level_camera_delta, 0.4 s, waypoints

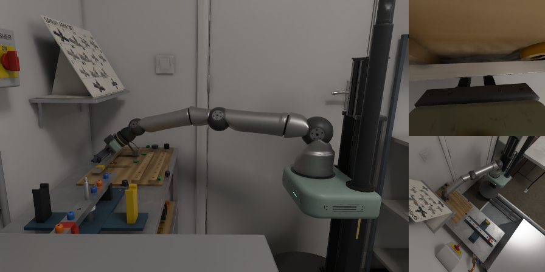R -464 385 1205, -78 60 -15, 19 0 -98, 24. Base. Camera 403, 0 23 97, 100 -1 0

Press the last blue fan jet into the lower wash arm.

R500502500500500500476 B500500500
